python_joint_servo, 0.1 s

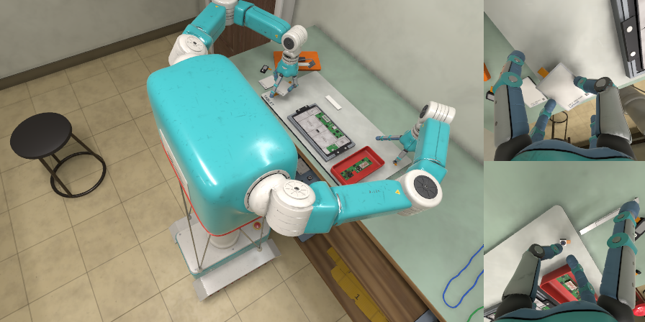R joints 76 38 -62 60 -101 91 20, 597 -235 57, 1 -2 -100, -96 -27 0, 13, tips 0 -13 123, 92 0 112, 0 13 123, -96 0 108. L joints 69 61 -64 115 -94 90 -4, 414 237 66, -1 1 -100, 32 -95 -1, 43, tips 0 28 123, 76 0 121, 0 -29 124, -78 0 121. Torso joints 402. Base. Camera -171 -426 889, 27 44 -85, 88 -48 3
right.servo_j([1.334, 0.656, -1.085, 1.046, -1.771, 1.592, 0.345])
right.gripper.move(0.013)
right.move_thumb(0.000, -0.013, 0.123)
right.move_index(0.092, 0.000, 0.112)
right.move_middle(0.000, 0.013, 0.123)
right.move_ring(-0.096, 0.000, 0.108)
left.servo_j([1.202, 1.069, -1.124, 2.009, -1.646, 1.564, -0.069])
left.gripper.move(0.043)
left.move_thumb(0.000, 0.028, 0.123)
left.move_index(0.076, 0.000, 0.121)
left.move_middle(0.000, -0.029, 0.124)
left.move_ring(-0.078, 0.000, 0.121)
torso.move(0.402)
base.move(0.000, 0.000, 0.000)

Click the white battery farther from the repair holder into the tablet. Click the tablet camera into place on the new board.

right.servo_j([1.341, 0.659, -1.082, 1.049, -1.766, 1.601, 0.346])
right.move_thumb(0.000, -0.014, 0.123)
right.move_index(0.096, 0.000, 0.108)
right.move_middle(0.000, 0.014, 0.123)
left.servo_j([1.254, 0.918, -1.148, 1.970, -1.674, 1.590, -0.007])
left.gripper.move(0.028)
left.move_thumb(0.000, 0.012, 0.117)
left.move_middle(0.000, -0.004, 0.113)
